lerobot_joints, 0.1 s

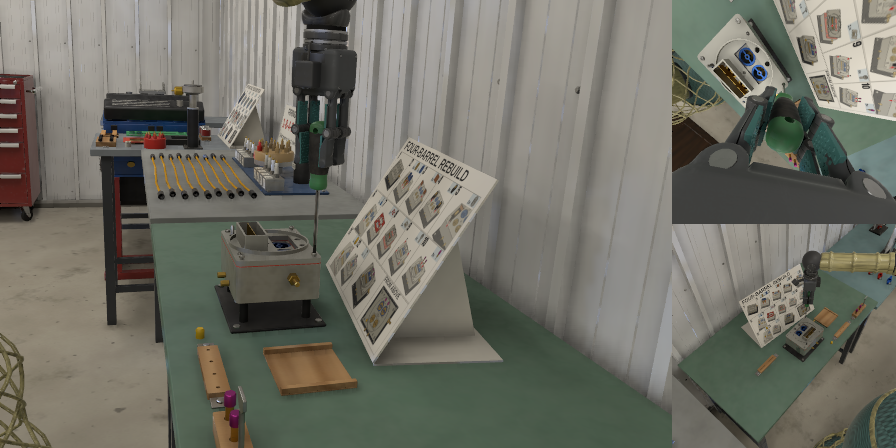R joints 117 18 73 86 -64 -85 -6, 771 61 272, 0 0 -100, 93 -36 0, 31. Torso joints 587. Base. Camera 1010 -857 413, -21 94 -26, 97 24 6
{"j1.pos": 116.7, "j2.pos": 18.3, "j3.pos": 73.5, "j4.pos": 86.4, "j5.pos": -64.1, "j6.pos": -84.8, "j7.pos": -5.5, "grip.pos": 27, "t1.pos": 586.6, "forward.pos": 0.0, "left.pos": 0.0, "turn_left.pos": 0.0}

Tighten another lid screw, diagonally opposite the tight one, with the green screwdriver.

{"j1.pos": 119.0, "j2.pos": 17.4, "j3.pos": 69.9, "j4.pos": 86.5, "j5.pos": -61.4, "j6.pos": -82.8, "j7.pos": 20.5, "grip.pos": 0, "t1.pos": 587.7, "forward.pos": 0.0, "left.pos": 0.0, "turn_left.pos": 0.0}
